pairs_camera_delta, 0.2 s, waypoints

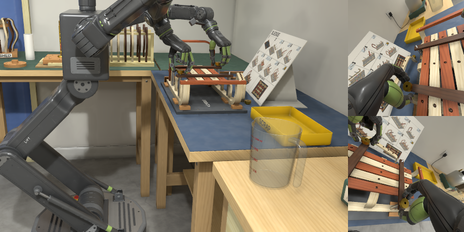R 24 -181 1414, -4 95 32, 97 12 -22, 33, tips 14 23 124, 24 71 125, 7 71 126, -10 41 64, -22 40 58. L 194 -237 1603, -4 94 33, -72 -26 65, 33, tips 15 -23 124, 24 -72 126, 6 -71 125, -10 -40 63, -21 -38 56. Base. Camera 1264, 4 -94 -33

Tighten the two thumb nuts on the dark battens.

R: position x=+0 y=+1 z=-1 rotation rx=+1.6 ry=-34.9 rz=-12.2 grip=+1 thumb thumb_x=+0 thumb_y=-1 thumb_z=+0 index index_x=+0 index_y=+0 index_z=+0 middle middle_x=+0 middle_y=-1 middle_z=+0 ring ring_x=+0 ring_y=+0 ring_z=+2 little little_x=+1 little_y=+0 little_z=+1 | L: position x=+0 y=+1 z=-2 rotation rx=+1.4 ry=-34.9 rz=-12.0 grip=+1 thumb thumb_x=+0 thumb_y=+0 thumb_z=+0 index index_x=+0 index_y=+0 index_z=+0 middle middle_x=+0 middle_y=+0 middle_z=+0 ring ring_x=+0 ring_y=+0 ring_z=+3 little little_x=+1 little_y=+0 little_z=+2 | base forward=+0 left=+0 turn_left=+0.0
